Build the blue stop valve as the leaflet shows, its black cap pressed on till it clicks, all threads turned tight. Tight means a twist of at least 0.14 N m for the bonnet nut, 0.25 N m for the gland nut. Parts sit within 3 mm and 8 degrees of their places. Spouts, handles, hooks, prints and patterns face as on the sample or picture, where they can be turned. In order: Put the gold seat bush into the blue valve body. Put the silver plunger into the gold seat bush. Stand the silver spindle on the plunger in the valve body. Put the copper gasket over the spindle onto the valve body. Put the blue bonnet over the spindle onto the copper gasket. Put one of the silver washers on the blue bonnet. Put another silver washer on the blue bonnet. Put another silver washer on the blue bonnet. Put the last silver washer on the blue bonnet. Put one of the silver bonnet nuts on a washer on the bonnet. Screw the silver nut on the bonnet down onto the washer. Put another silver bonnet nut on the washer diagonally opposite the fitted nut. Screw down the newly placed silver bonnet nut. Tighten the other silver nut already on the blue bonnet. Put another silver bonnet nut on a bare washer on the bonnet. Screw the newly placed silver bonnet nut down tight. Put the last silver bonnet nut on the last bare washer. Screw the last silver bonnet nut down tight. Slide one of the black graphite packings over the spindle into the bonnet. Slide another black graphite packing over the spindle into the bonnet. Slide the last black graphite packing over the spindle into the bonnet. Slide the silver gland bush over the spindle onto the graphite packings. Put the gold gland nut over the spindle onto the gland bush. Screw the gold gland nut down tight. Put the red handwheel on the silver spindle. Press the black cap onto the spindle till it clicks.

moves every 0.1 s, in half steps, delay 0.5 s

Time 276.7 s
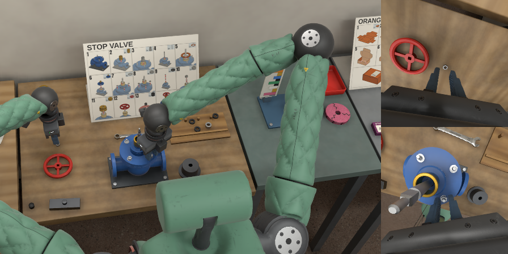C552 R504880509494600504558500581020e615763528 L418904538507600502476500597025e356805433

R504498499500502500500
R502498498500516500500
R502498498500532500500e484490498
R502498498500540500500
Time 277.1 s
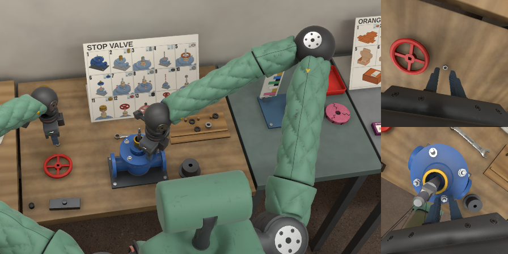C552 R504880509494600504554500584020e615764528 L418904538507600502476500597025e356805433

R502498498500542500500
R502498500500544502500
R502498500500542500500
R502498500500540500500e477486495
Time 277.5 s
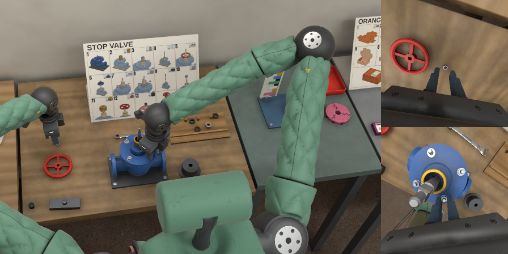C552 R504880509495600504565500576013e614762528 L419904538507600502476500597025e356805433

R502498500502540500500
R504496498502544500500
R504496498500546500500
R504496498500546500500
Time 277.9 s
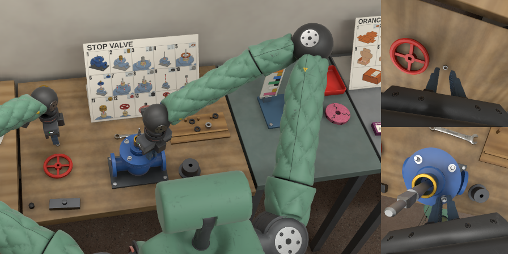C552 R503880509496600505583500556012e612759526 L418904538507600502476500597025e356805433

R502496500500544500500
R502496500500544500500
R504496499500542500500
R504496499500528500500
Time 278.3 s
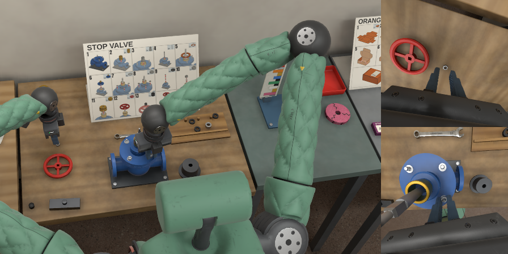C552 R503880509498600507595500531013e608754524 L418904538507600501476500597025e356805433

hold
hold
R504498499500500500500
hold
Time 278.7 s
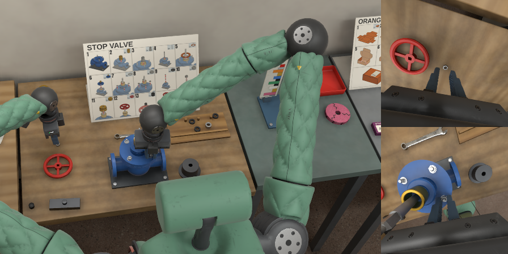C552 R503880509500600507600500502013e605752522 L418904538507600502476500597025e356805433

hold
hold
R504498499500500500510
R504498499500500500507
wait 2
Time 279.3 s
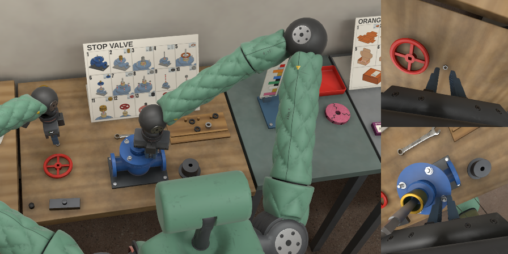C552 R503880509500600506600500497013e605751522 L418904538507600502476500597025e356805433

R502498498502496500500
R502496498502470500500
R502496500500436500500
R504498499500410500500e534548532
R506498501500396502500
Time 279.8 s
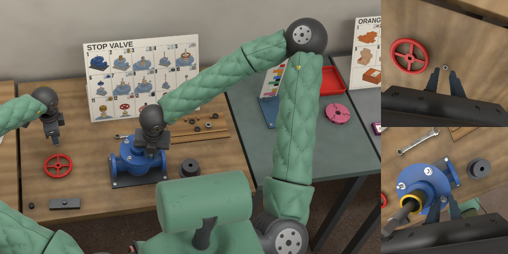C552 R503880509500600506600500497020e605751522 L419904538507600502476500597025e356805433

R504498499500400502500e532550526
R504498499500406500500
R502496498500438500500
R502496498500474500500
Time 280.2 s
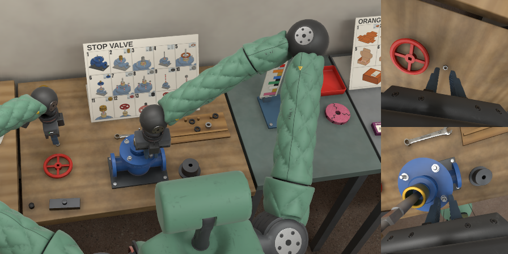C552 R503880509498600506594500535020e609756525 L418904538507600502476500597025e356805433

R502498498
hold
R502498498500500500486
hold
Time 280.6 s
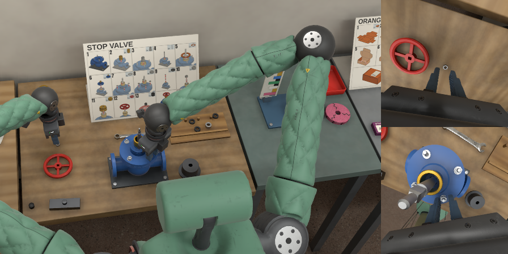C552 R504880509494600504556500583020e616764528 L418904538507600502476500597025e356805433

hold
R502498500500512502500
R502498500500528502500
R502498500500538500500e481488496
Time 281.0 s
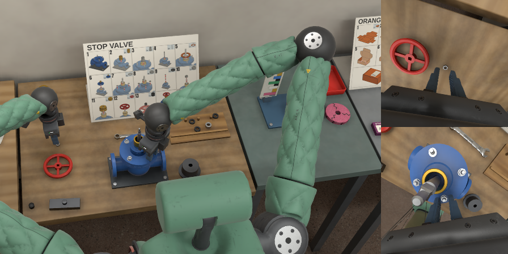C552 R504880509494600504554500584020e616764528 L418904538507600502476500597025e356805433

R502498500500542500500
R502498500500544500500
R504498499500544500500
R504498498500542500500
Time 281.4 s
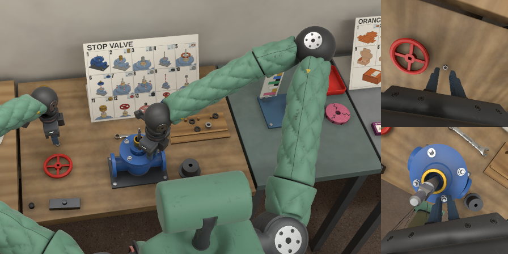C552 R504880509494600504564500577013e615764528 L418904538507600502476500597025e356805433

R504498499500540500500
R502498500500542500500e475486495
R502498500500546500500
R504498499502546500500
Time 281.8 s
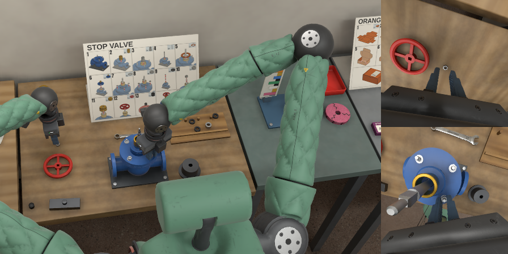C552 R503880509496600505582500557012e612759526 L418904538507600502476500597025e356805433

R504498499500546500500
R504498499500546500500
R504498499500544500500
R504498499500530500500
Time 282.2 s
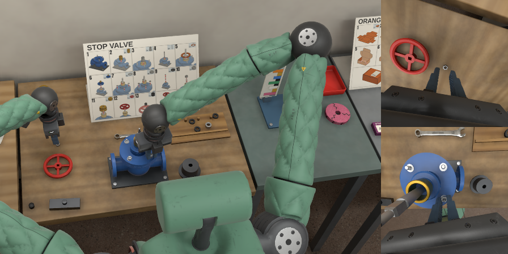C552 R503880509497600506594500533013e609755524 L418903538507600502476500597025e356805433

R504498499500516500500
hold
hold
R502498498500500500500
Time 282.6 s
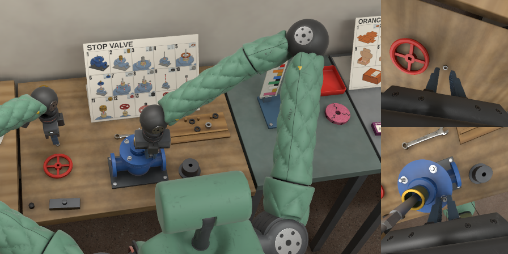C552 R503880509500600507600500500013e606752522 L418904538507600502476500597025e356805433

hold
hold
hold
hold
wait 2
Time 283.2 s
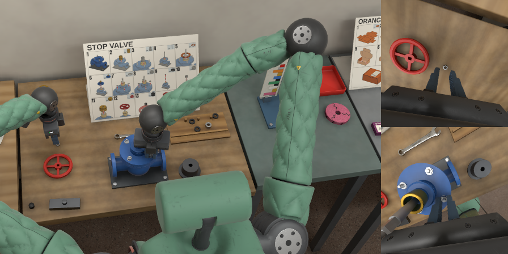C552 R503880509500600507600500497013e605752522 L419904538507600502476500597025e356805433

hold
hold
R502498498500500500510
R502498498500500500507
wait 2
R502498500500484500500
R504498499500450500500
R506498499500418500500e532544528
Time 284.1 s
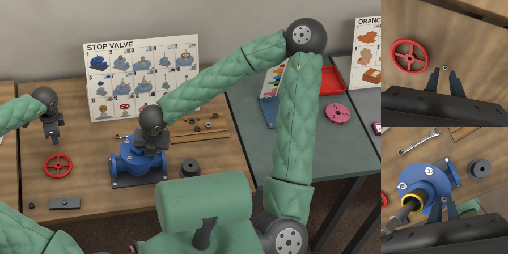C552 R503880509500600507600500497023e605751522 L419904538507600502476500597025e356805433

R506498499500398502500
R506496499500398500500e534552530
R504498499500404500500
R502498500500424500500e519538520
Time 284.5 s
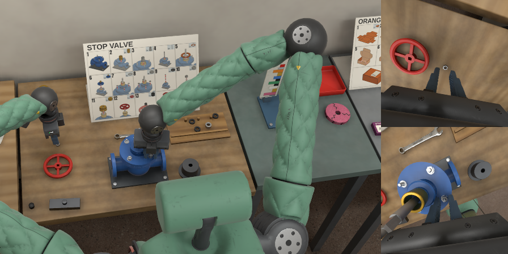C552 R503880509499600507599500511020e606754523 L418904538507600502476500597025e356805433

R502498500500458500500
hold
hold
hold
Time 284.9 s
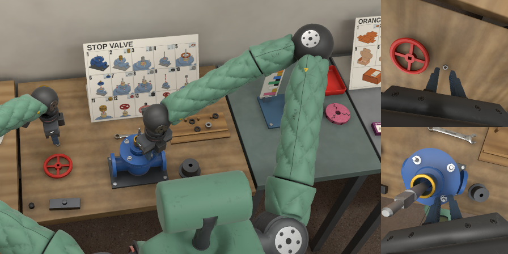C552 R504880509495600505569500573020e614762528 L419903538507600502476500597025e356805433

R502498498500500502486
R502498498500502502500
R502498498500516500500
R504498498500532500500
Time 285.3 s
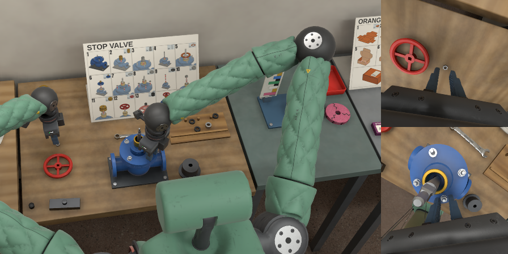C552 R504880509494600504554500584020e616764529 L418904538507600502476500597025e356805433

R502498498500540500500
R502498498500542500500
R502498500500542500500e479488497
R502498498500542500500
R502498500500542500500
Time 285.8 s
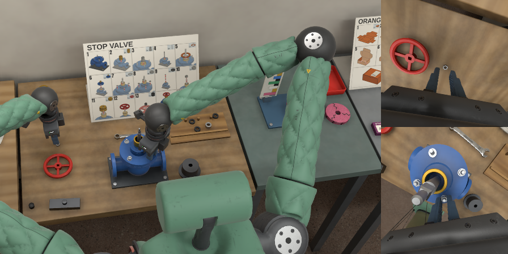C552 R504880509494600505562500578013e615763528 L419904538507600502476500597025e356805433

R502498500500540500500
R504498498500542500500
R504498498500544500500e479488497
R502498498500546500500
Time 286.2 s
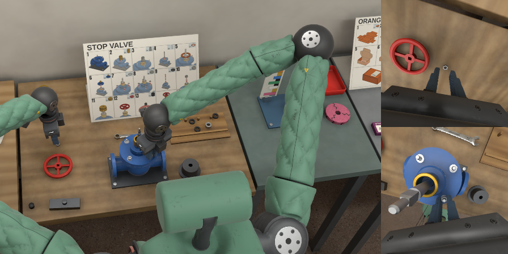C552 R503880509496600506581500559012e612759526 L418904538507600502476500597025e356805433

R502498500500546500500
R502498500500546500500
R504498499500540500500e479490495
R504498499500528500500
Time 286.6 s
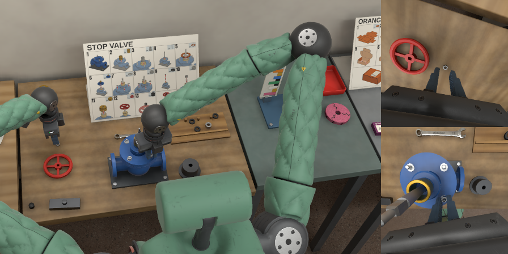C552 R503880509498600507595500531013e609756525 L418904538507600501476500597025e356805433

hold
hold
hold
hold
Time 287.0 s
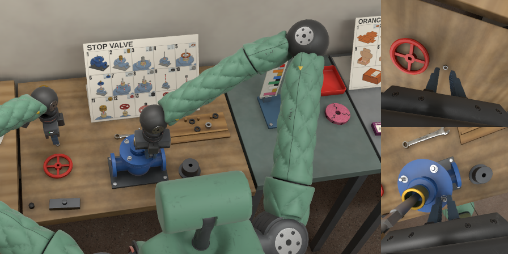C552 R503880509500600507600500505013e606753523 L418904538507600502476500597025e356805433

hold
hold
hold
R504498499500500500510
R504498499500500500507
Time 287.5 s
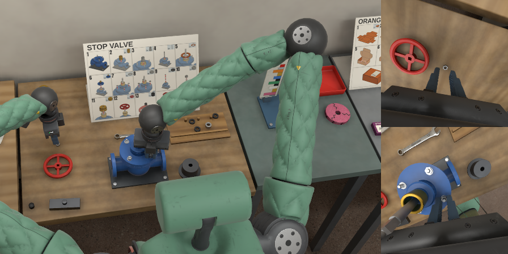C552 R503880509500600507600500496013e605752522 L418904538507600502476500597025e356805433

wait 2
R500498498500486500500
R502496498500454500500
R504498499500422502500e527542525
R506498499500402502500
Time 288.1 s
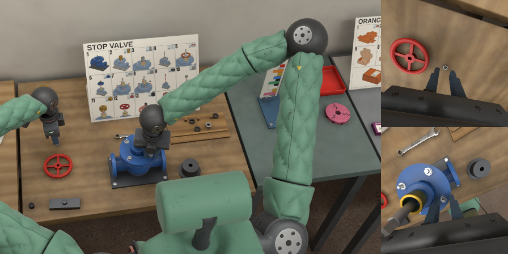C552 R504880509500600507600500496020e606752522 L419904538507600502476500597025e356805433

R506498499502396500500
R504498499502404500500e526550527
R502498498500420500500
R502496498500456500500
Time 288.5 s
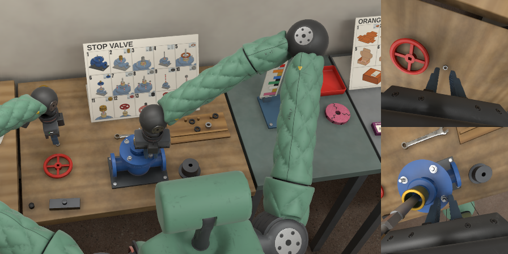C552 R503880509498600506597500526020e609756524 L418904538507600502476500597025e356805433

R502498498
hold
hold
R502498498500498500486
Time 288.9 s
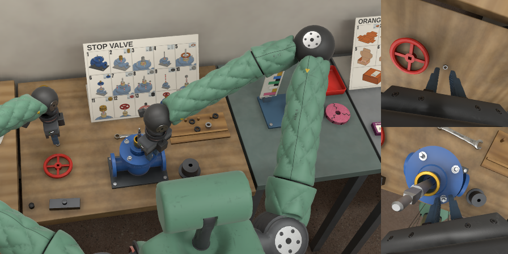C552 R504880509494600504559500581020e615764528 L419904538507600502476500597025e356806433

R502498500500500500500
R502496500500516502500
R502496498500532502500e488492500
R501496496500540500500
